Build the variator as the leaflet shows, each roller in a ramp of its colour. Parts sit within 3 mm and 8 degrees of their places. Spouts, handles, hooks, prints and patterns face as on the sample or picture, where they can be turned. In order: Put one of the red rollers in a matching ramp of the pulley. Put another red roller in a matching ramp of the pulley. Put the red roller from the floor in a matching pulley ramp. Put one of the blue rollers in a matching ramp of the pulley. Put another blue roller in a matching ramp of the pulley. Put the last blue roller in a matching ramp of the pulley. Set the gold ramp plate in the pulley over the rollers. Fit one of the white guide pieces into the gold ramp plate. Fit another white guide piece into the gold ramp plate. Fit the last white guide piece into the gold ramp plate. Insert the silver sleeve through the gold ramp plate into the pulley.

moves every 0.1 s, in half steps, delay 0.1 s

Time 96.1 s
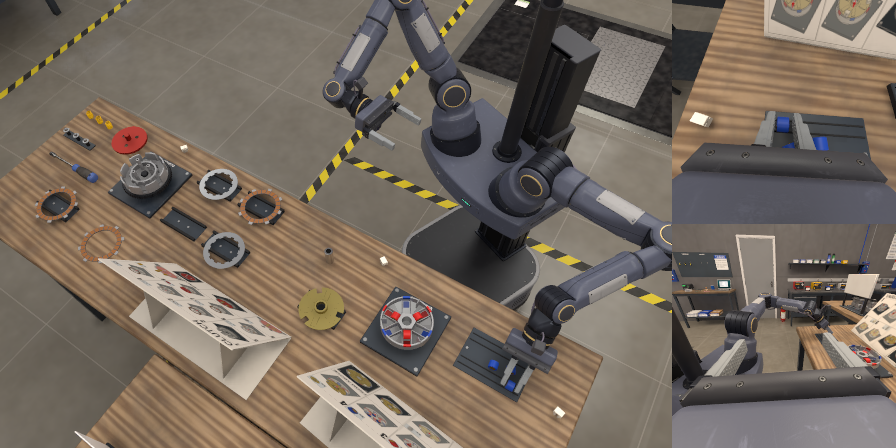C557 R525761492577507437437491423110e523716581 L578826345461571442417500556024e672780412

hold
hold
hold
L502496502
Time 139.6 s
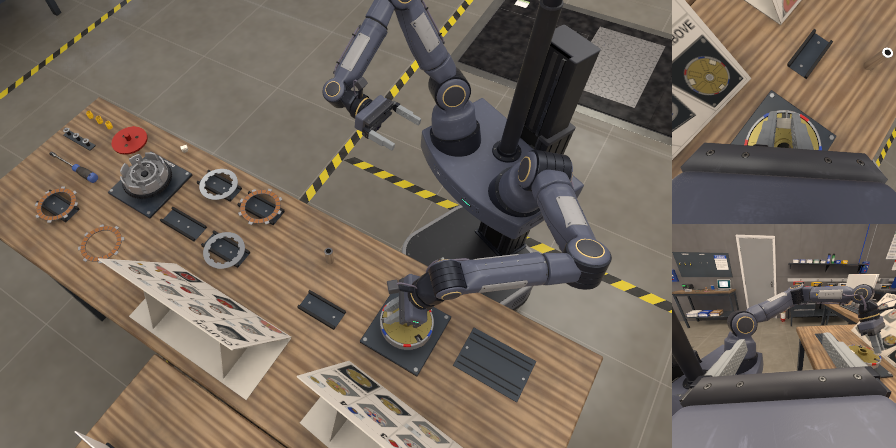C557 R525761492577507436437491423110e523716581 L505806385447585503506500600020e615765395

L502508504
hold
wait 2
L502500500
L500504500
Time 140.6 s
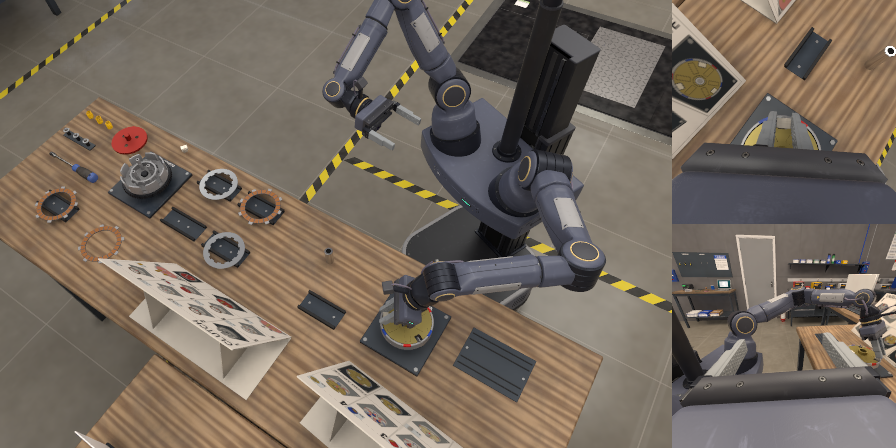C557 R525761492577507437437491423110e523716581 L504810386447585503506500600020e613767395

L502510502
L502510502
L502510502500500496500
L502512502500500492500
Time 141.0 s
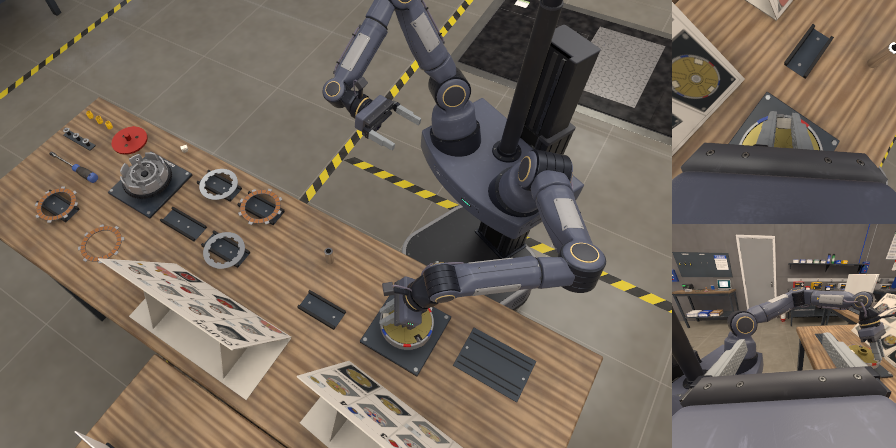C557 R525761492577507437437491423110e523716581 L504812386447585503506500600020e612767394

L502516502500500490500
L500518502500500490500
L502518500
L502522500
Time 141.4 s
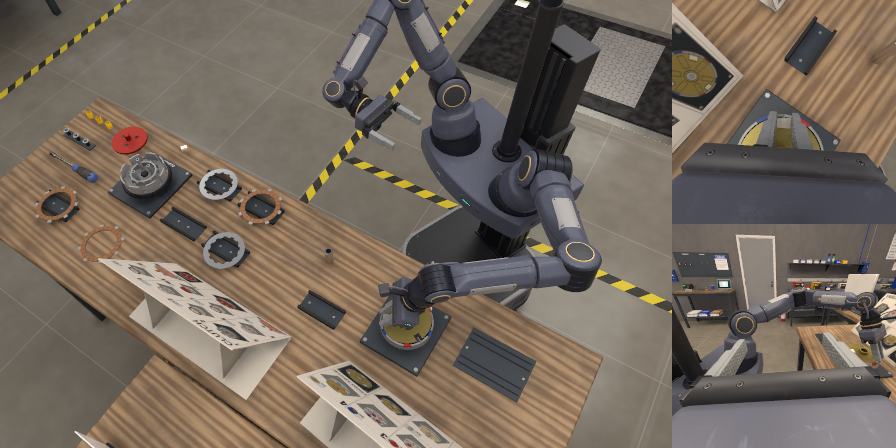C557 R525761492577507437437491423110e523716581 L504813386451587503506500600020e610767395

L500500500500500500500
L502500500500500498500
hold
L502500502
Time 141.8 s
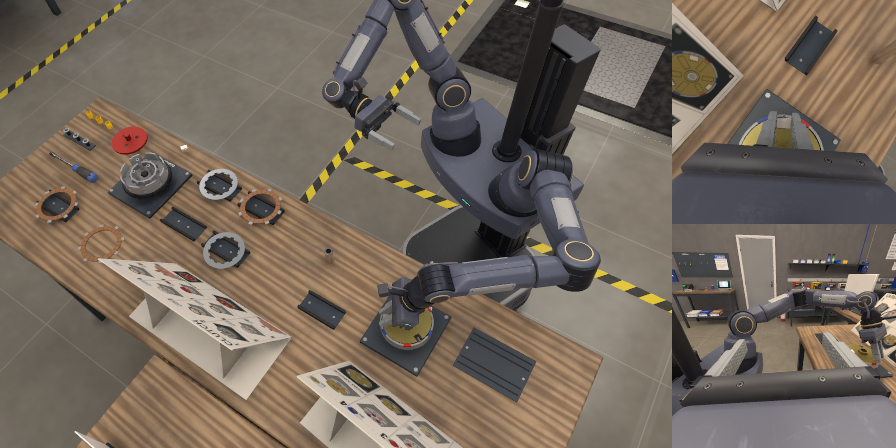C557 R525761492577507436437491423110e523716581 L504813386452587503506500600020e610767395

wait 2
L502502502
L502508502500500506500
L504514502502500512500
L504514502502500514500
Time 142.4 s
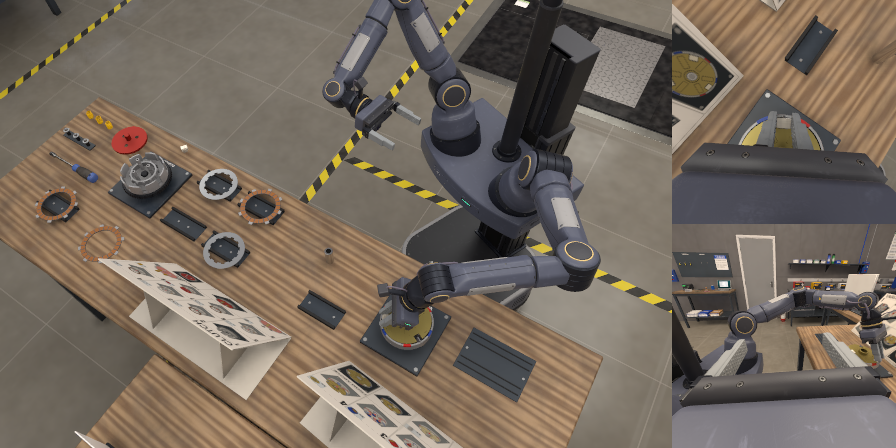C557 R525761492577507437437491423110e523716581 L504813386449586503506500600020e612768394

L504512502502500510500
L504504502502500500500
L502496502500500492500
L502494502
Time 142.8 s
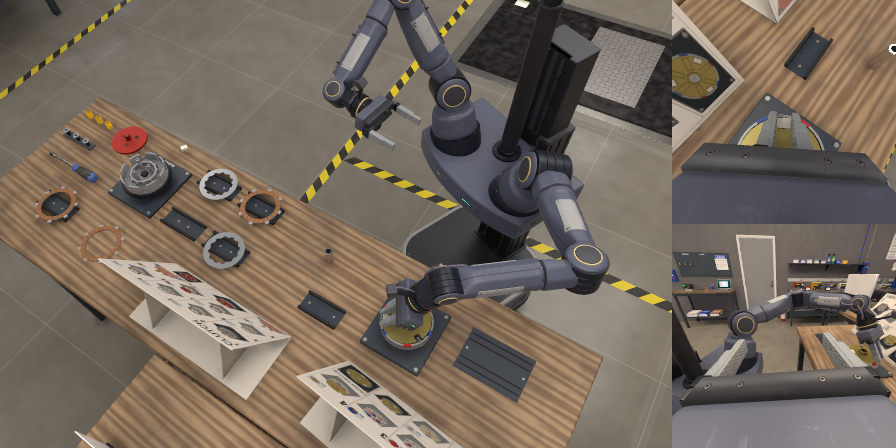C557 R525761492577507436437491423110e523716581 L504813386443582504506500600020e615769394

hold
hold
hold
L502498500500500500513
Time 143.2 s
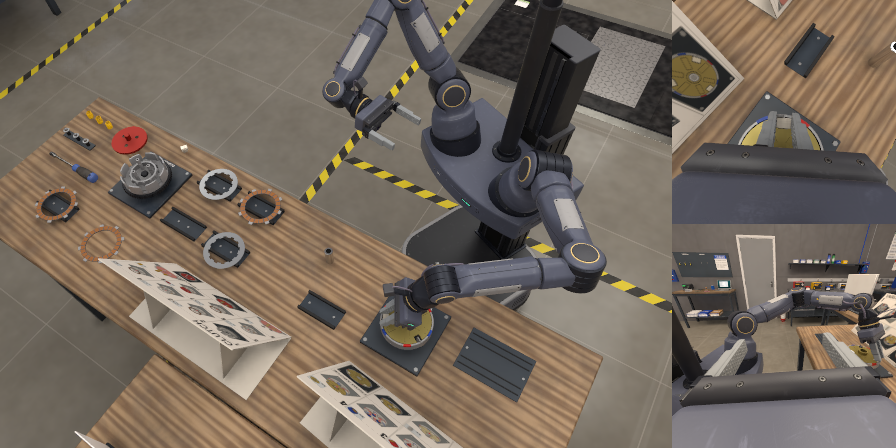C557 R525761492577507437437491423110e523716581 L504813386446584503506500600020e613768394

hold
hold
hold
L500494502
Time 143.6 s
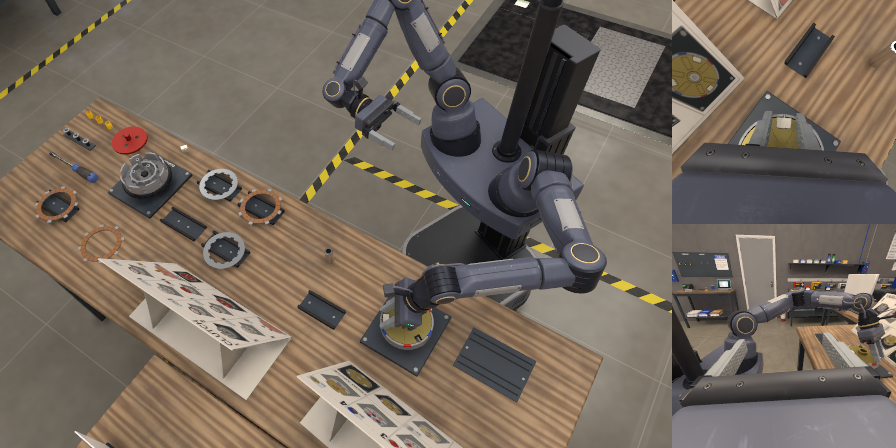C557 R525761492577507437437491423110e523716581 L504813386446584503506500600033e613768394

L500478502
L502456504
L508428508
L518410515
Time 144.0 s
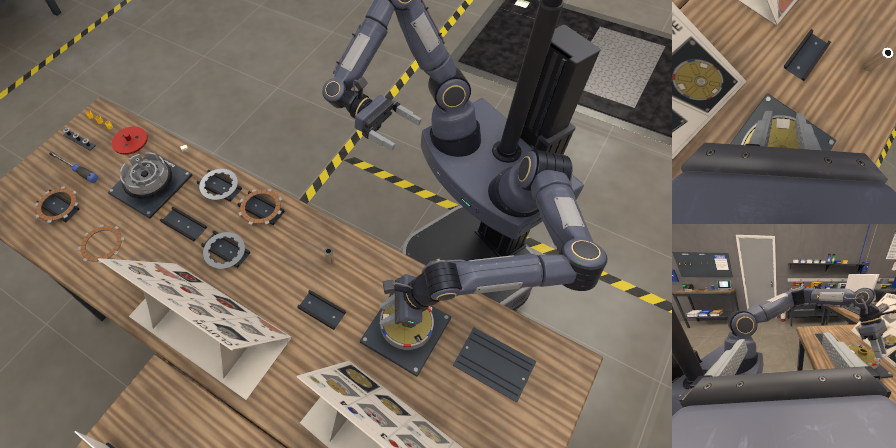C557 R525761492577507437437491423110e523716581 L504807386446584503506500600033e613766395

L533412531
L547434541
L535466529
L514486512
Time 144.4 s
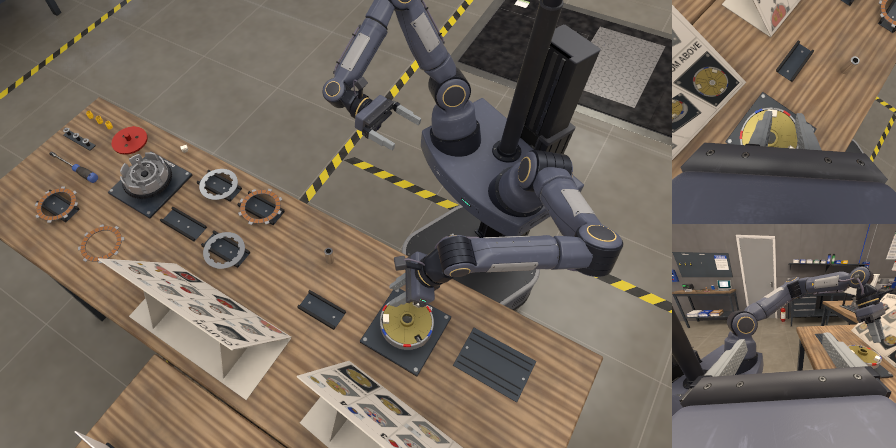C557 R525761492577507437437491423110e523716581 L511791392446584503506500600033e619756398

hold
hold
hold
hold
B501498500
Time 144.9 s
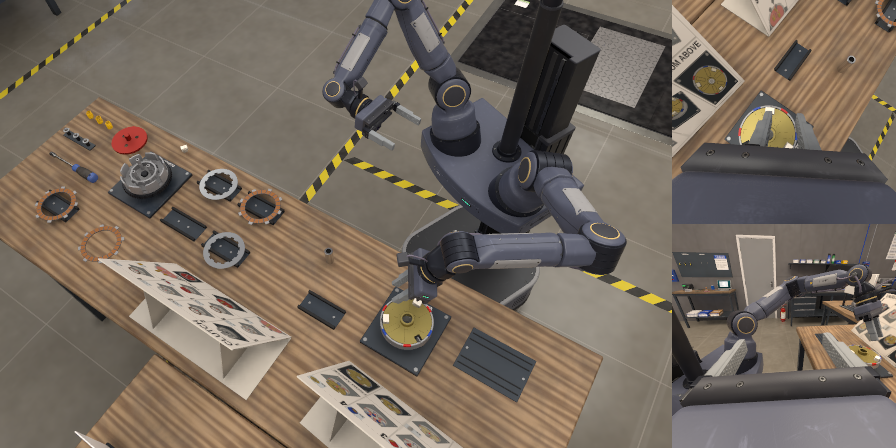C557 R525761492577507437437491423110e523716581 L512790392446584503506500600033e620755398

B504494498
B510487495
B515479492
B520472490
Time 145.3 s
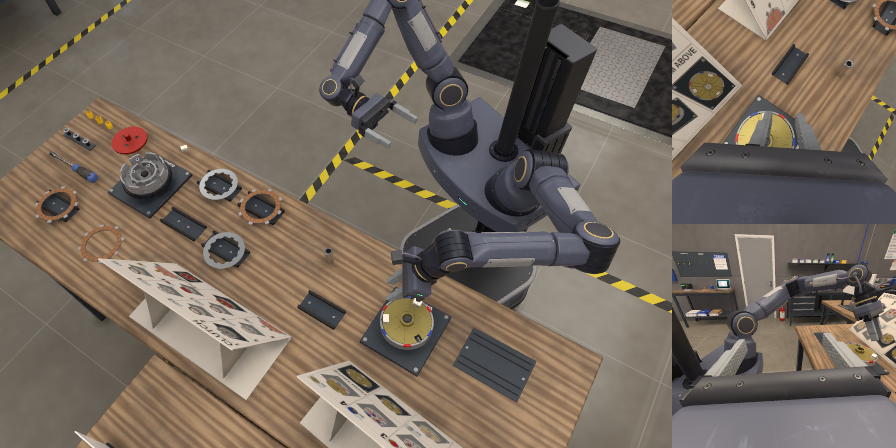C557 R519761495576507436436491424110e518716584 L504790396446584504507500600033e612755400

B524466487
B528460485
B531455483
B535450482
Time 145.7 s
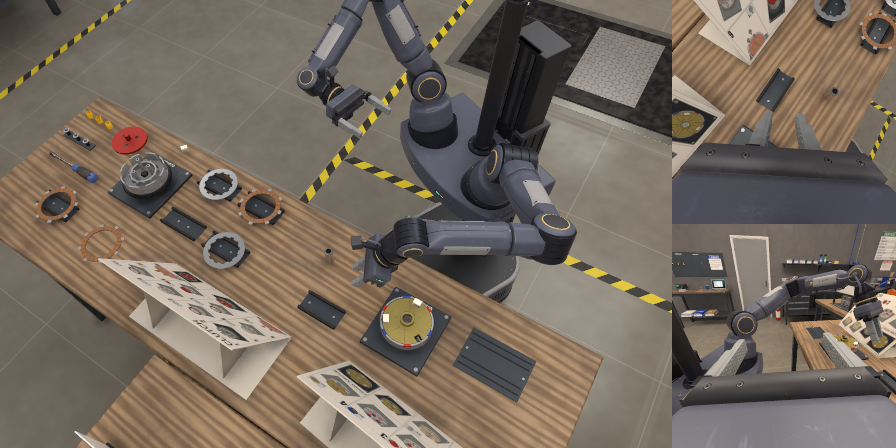C557 R502761505574507433433491426110e507716592 L484790406446584506511500599033e596755406

B538447480
B539445479
B541442478
B541440478
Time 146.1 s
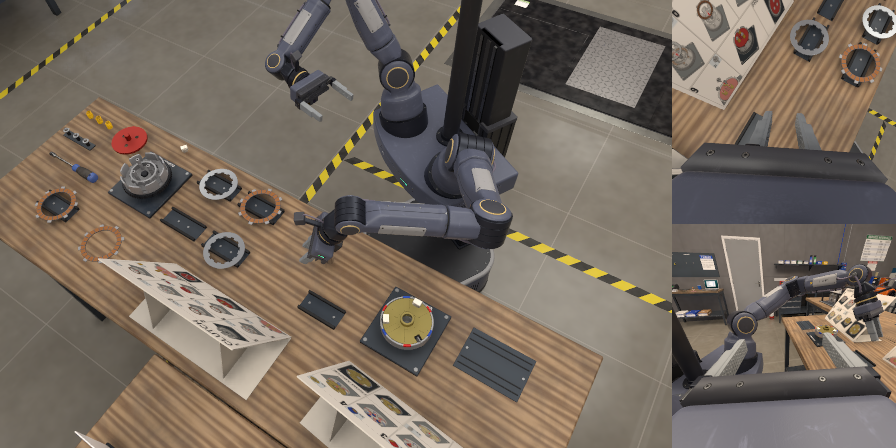C557 R476761521570507429429491430110e486716608 L452790424447584509517500599033e564755417

B542439477
B540441478
B541442479
B539445480
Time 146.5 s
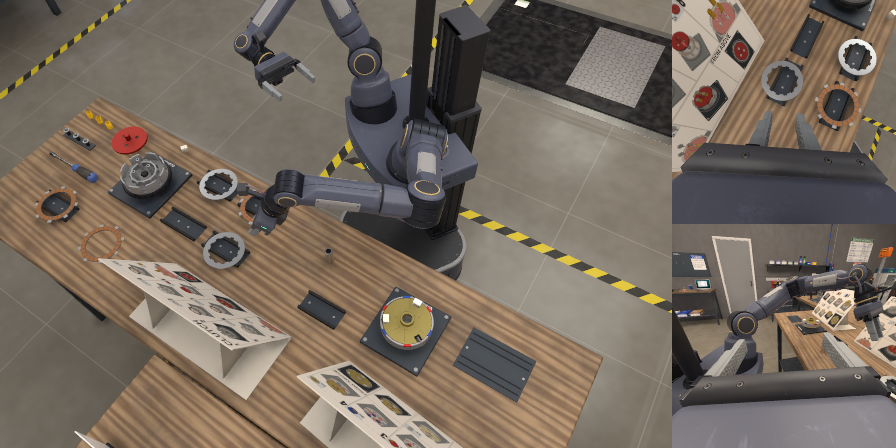C557 R445761545564507424424491435110e459716633 L414790450448584513524500597033e521755436

B535450481
B533452482
B529459485
B525464487
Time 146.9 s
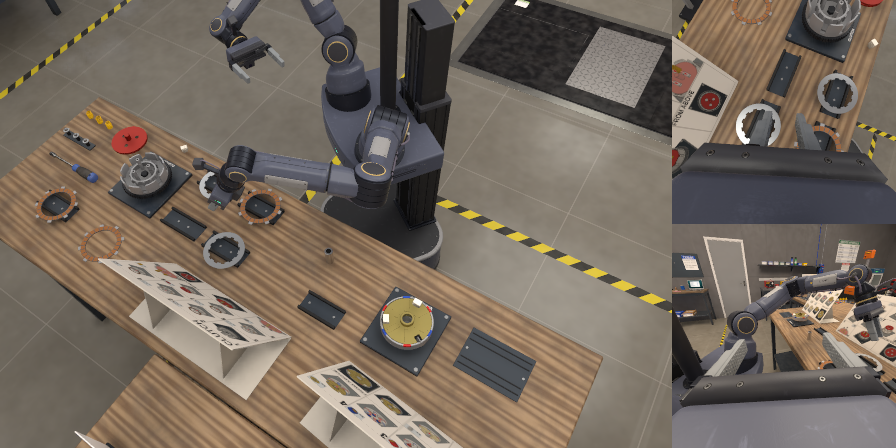C557 R425761561561507421421491439110e446716646 L390790467448584515528500596033e500755447

B521470489
B516478491
B512484494
B506492497
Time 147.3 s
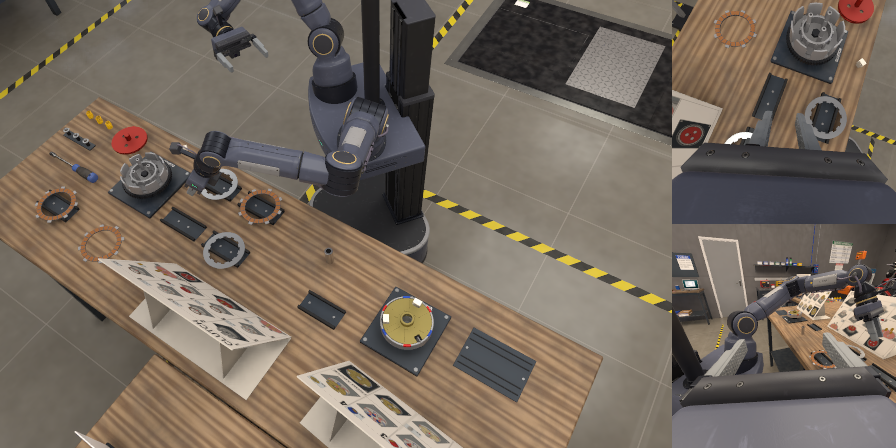C557 R413761573558507419419491441110e434716659 L374790480449584517531500595033e481755458

hold
hold
hold
hold
